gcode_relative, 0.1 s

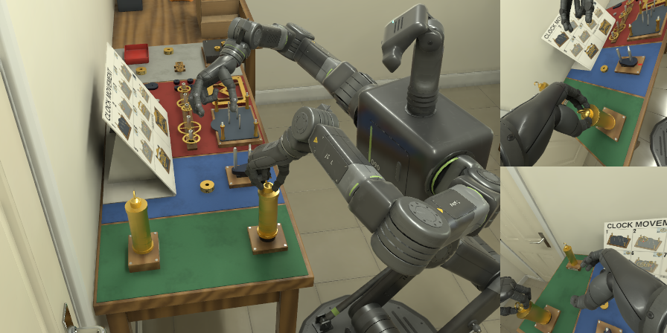R 414 -262 263, 15 75 -64, 98 -19 0, 62, tips 15 8 125, 24 85 126, 7 85 125, -10 40 66, -21 39 59. L 375 -44 178, -1 0 -100, -63 77 1, 15, tips 15 -32 124, 24 -63 125, 6 -62 124, -10 -42 57, -21 -41 52. Base. Camera 795 825 969, -31 -73 -61, -92 40 0

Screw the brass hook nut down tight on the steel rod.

T1 G91 G1 X0.1 Y-0.5 Z-0.2 A0.0 B0.0 C0.0 S62.3
T2 G91 G1 X0.4 Y-0.4 Z-0.1 A-0.1 B-0.3 C-10.4 S0.8
T2 M100 (thumb) -0.2 1.2 1.1
T2 M100 (index) 0.4 -1.7 0.1
T2 M100 (middle) -0.1 -1.2 0.2
